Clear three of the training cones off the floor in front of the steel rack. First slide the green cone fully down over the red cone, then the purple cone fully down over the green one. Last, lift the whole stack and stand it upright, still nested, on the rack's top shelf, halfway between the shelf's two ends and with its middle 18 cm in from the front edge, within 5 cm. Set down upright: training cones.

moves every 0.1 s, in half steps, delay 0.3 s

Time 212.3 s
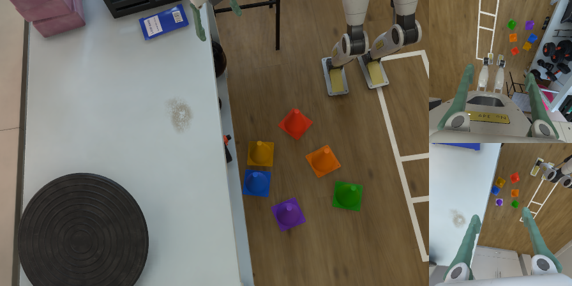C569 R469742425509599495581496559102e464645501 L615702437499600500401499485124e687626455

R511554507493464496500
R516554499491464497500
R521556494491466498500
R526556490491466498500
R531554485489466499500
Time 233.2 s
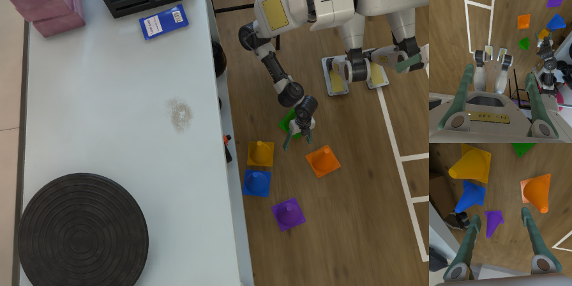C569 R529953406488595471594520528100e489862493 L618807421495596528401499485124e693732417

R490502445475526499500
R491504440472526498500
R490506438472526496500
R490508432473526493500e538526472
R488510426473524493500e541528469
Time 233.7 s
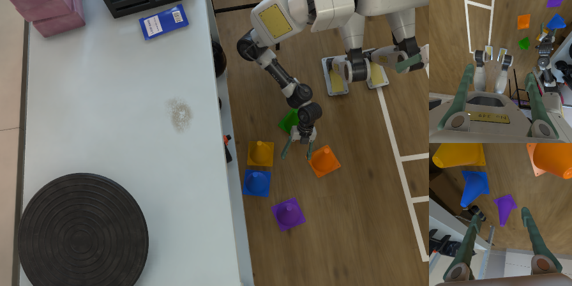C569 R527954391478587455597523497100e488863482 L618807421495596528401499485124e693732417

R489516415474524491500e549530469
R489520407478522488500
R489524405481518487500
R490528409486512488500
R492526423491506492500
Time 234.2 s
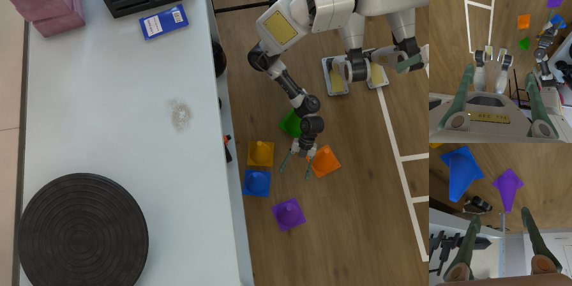C569 R524956374471576442595514472100e499870474 L618807421495596528401499485124e693732417

R493522442497504497500
R497512470
R500504492
hold
hold
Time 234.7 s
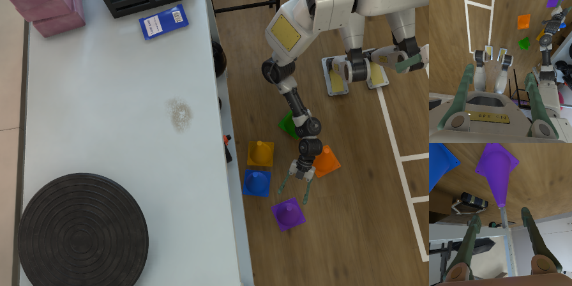C569 R521964348470570435591501458100e512875461 L618807421495596528401499485124e693732417

R494516487
R488534474
R486550467e528500454
R485560465e539498442
R486558469e549498441
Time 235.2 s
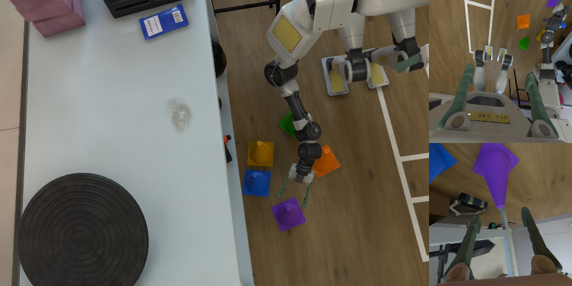C569 R520965346470570436591500458100e513875459 L618807421495596528401499485124e693732417

R492556481e552496445
R497550490e554492449
R499540496
R500528500
R498514501
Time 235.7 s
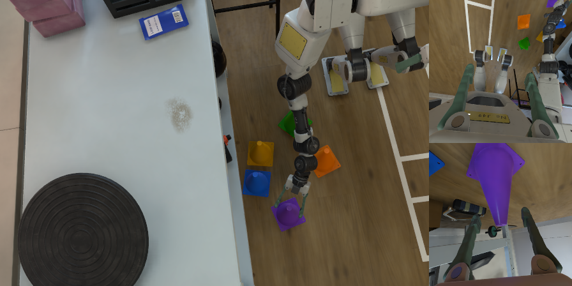C569 R516982338470570435591500458100e525875444 L618807421495596528401499485124e693732417

hold
hold
hold
R500500500500500500460
R500500500500500500460
R500500500500500500460
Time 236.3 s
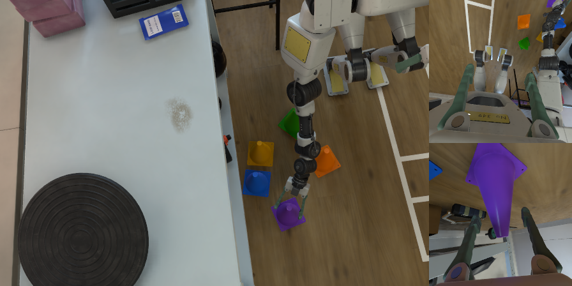C569 R516987337470570435591500458100e534874436 L618807421495596528401499485124e693732417

R500500500500500500460
R500500500500500500461
hold
hold
hold
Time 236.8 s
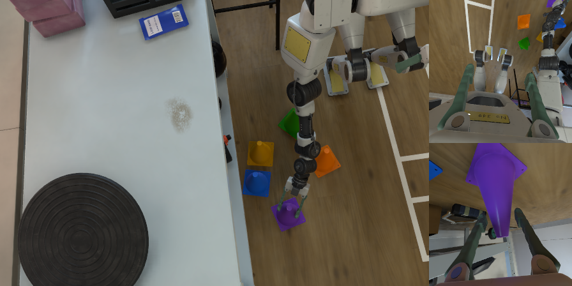C569 R516987337470570436591500458068e534874436 L618807421495596528401499485124e693732417

R500496500
R501480502500500500492
R499464504
R501452510
R503444516
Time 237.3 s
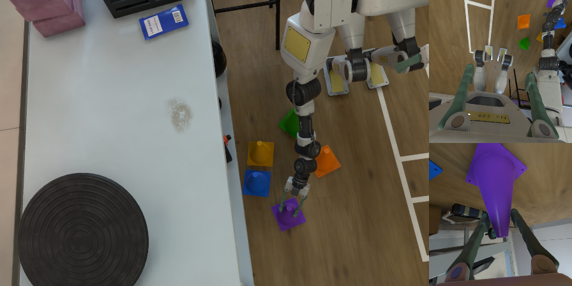C569 R516986337470570436591500458050e533874437 L618807421495596528401499485124e693732417

R502440520498498501500
R504438528
R509434543499496498500e433490564
R511430557500494500500e428484567
R513432571498492501500e432478572
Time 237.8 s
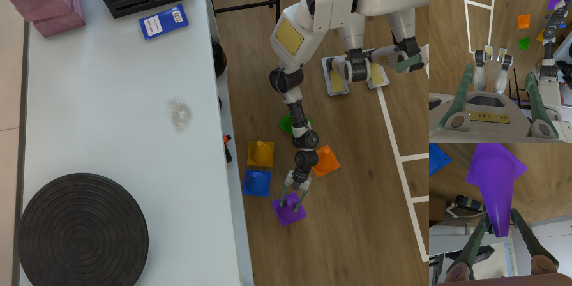C569 R517972342470570436591501459050e518875452 L618807421495596528401499485124e693732417

R514438581498492501500e438474573
R514444588498490501500e441472570
R514450590498490501500e447468566
R515458594498490501500e452466562
R516462597500490500500
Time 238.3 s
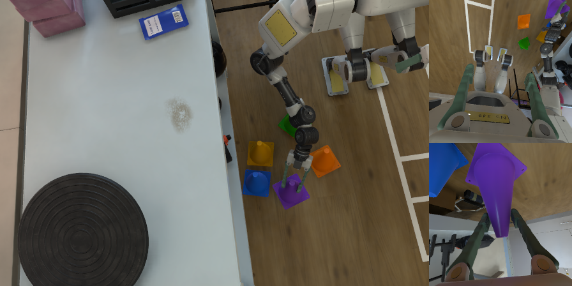C569 R520953361475571434594500465050e500871471 L618807421495596528401499485124e693732417

R515468600500488500500
R515472600498488501500
R515474600498488501500e473464556
R515478600499488502500e474462552
R514482602499488502500
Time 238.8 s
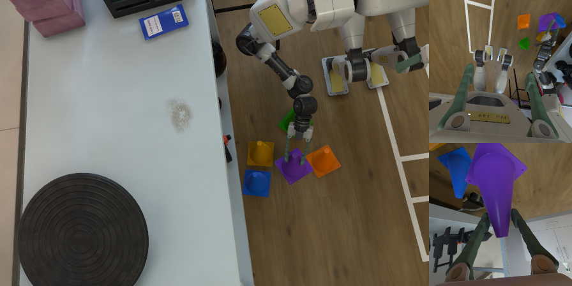C569 R525942387483571431597500475050e486861488 L618807421495596528401499485124e693732417

R514484604500488500500
R516486604500486500500
R514490602498486501500
R514492604498486501500e488460543
R512494605500486500500e488460537
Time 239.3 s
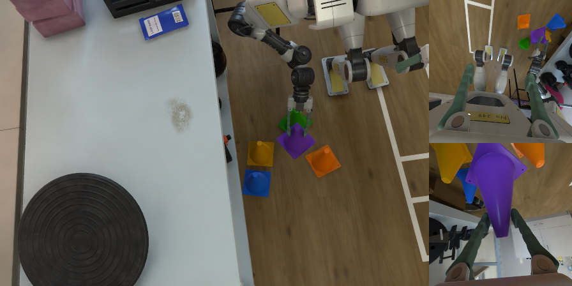C569 R529936416491571430599500487050e479849504 L618807421495596528401499485124e693732417

R511498601500488500500e490462536
R509502593500488500500
R504508576500490500500
R499510552500492500500
R498508528
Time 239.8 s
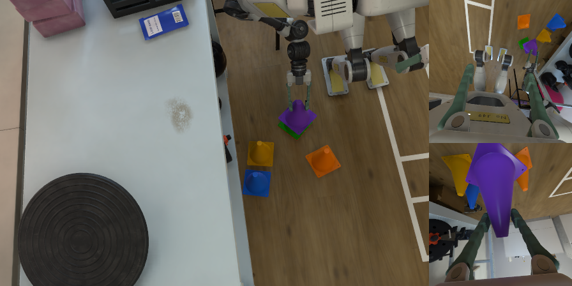C569 R532934442499570429600500499050e476838516 L618807421495596528401499485124e693732417

hold
hold
hold
hold
R500504500
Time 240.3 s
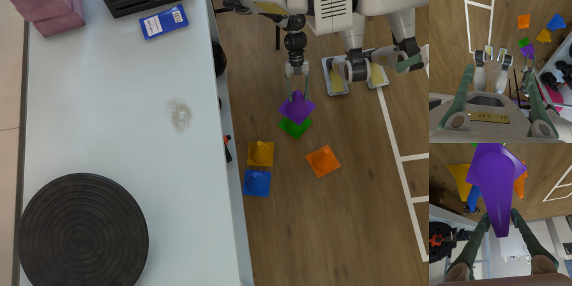C569 R533936454503570429600500505050e475834520 L618807421495596528401499485124e693732417

R499524498
R497548497
R495574497
R498594499e538552493
R498602499e545558489
R498604501e549558490
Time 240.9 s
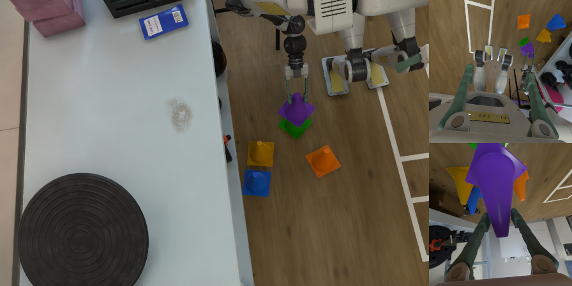C569 R532943454503570428600500504050e477837520 L618807421495596528401499485124e693732417

R499600502504502501500e553556490
R500594500e555552490
R500576500e547542488
R501556502502500499500
R501536502
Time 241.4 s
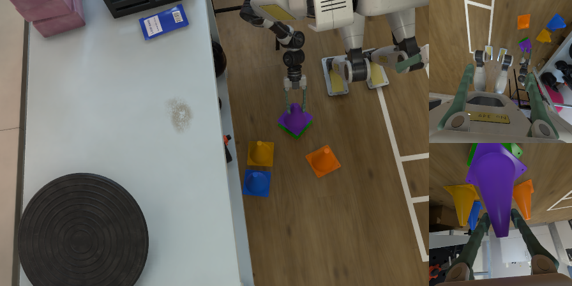C569 R532971453503570428600500504050e491852518 L618807421495596528401499485124e693732417

R498522501500500500540
R498510501500500500540
R500502500502500499540
R500500500502500501540
R500500500501500502540
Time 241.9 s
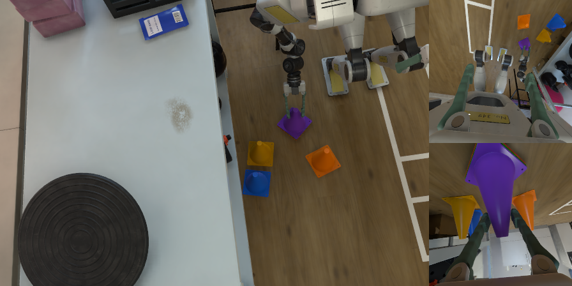C569 R532983454503570428600500504055e501861516 L618807421495596528401499485124e693732417

R502500499500500500536
hold
hold
hold
hold
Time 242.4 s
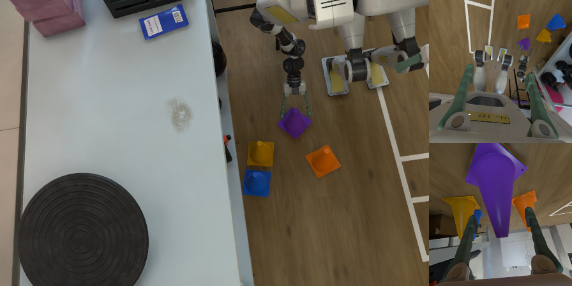C569 R532984453503570429600500504123e501861515 L618807421495596528401499485124e693732417

R500498500 L500502500
Re494504500 L500510500e503512495
Re488508502 L500518500e504522493
Re482510501 L501526498e505530490
Re480510502 L499530498501500502500e505534490
Re480512502 L500534500e505538488
Re479514500 L500534500e503538489
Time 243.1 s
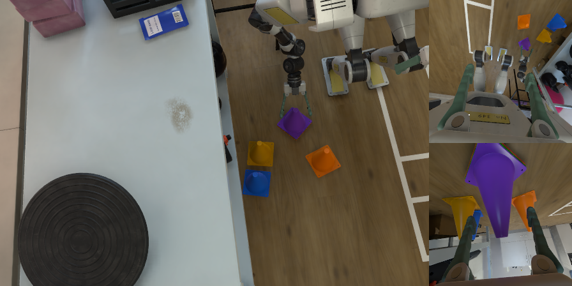C569 R532983453503571429600500504123e499861515 L618810421495596528401499485124e693734416

Re481514499 L500534500e501536489
Re485512500 L501530502e499532490
R500500500e490510501 L501526502499500498500e498526492
Re494508500 L500522500e496520495
Re496506499 L498514501e499514496
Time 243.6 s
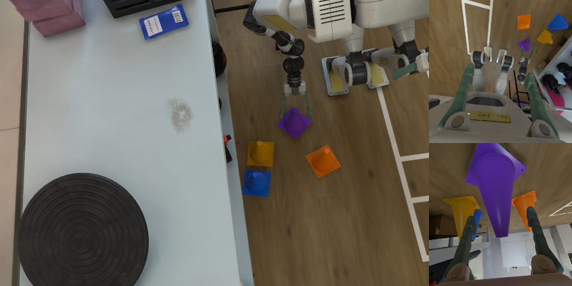C569 R532983453502571429600500504123e493864516 L618819421494596528401498485124e694745412

L500508500
hold
L500500500
hold
hold
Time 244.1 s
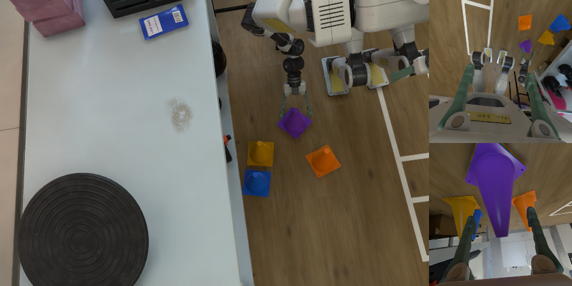C569 R532983454503571429600500504123e491866515 L618824421495596528401499485124e694750411

R499520498492500500500
R499540498483498499500
R499552498483498499500e572544512
R499558498485498500500e588546516
R499558502487500500500e593546506
R499552502491500498500
R499538502496500501500
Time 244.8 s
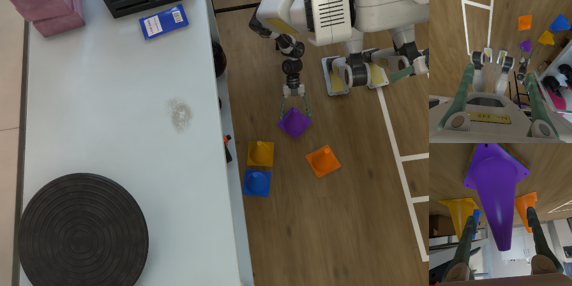C569 R532991453504563423600500505123e501873517 L618823421495596528401499485124e694750411

R501518502
hold
hold
R498500501500500500460
R500500500500500500460
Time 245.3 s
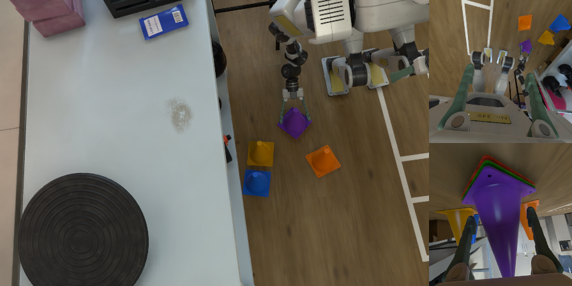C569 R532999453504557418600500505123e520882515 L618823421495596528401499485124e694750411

R500500500500500500460
hold
R500500500500500500467
R500500500
hold
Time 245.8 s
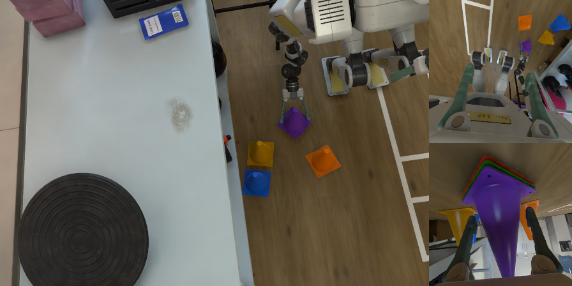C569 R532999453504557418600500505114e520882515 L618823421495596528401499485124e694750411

hold
hold
hold
R497498497505500494500
R494494493510500491500
R491490490516500485500
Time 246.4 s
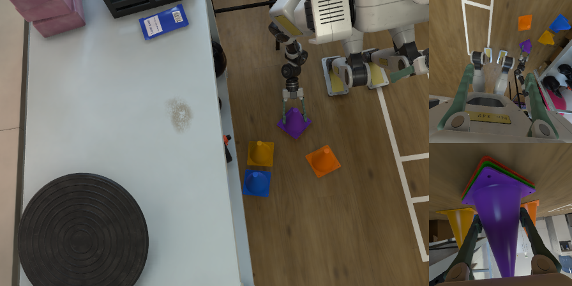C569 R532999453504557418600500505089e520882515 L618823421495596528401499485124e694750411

R488488487521498481500
R487486485525498478500
R487488483526500476500
R487488483524500476500
R487490485522502477500
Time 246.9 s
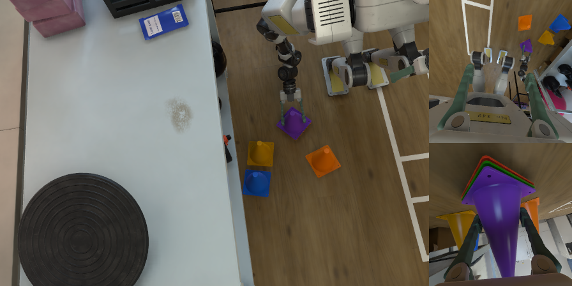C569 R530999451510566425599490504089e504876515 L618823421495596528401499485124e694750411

R490492486523510479500
R492494488523516479500
R493494490520518477500
R493496492518520478500
R491498492518522478500
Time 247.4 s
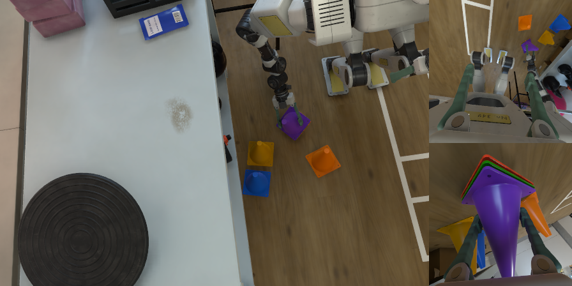C569 R526997447524578442595468495089e485866507 L618823421495596528401499485124e694750411

R492500494516524476500
R493502496516524476500
R491502497514524477500e493496490
R491502498512524478500
R492504500512524476500
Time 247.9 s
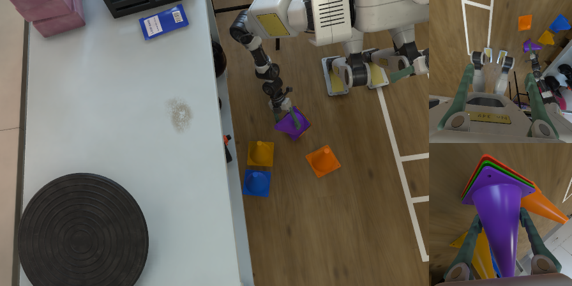C569 R524997445530581450582451470089e480862504 L618823421495596528401499485124e694750411

R492504502512524476500
R495506504510524476500
R497508505507526475500
R498508507505526475500
R498508509505524475500
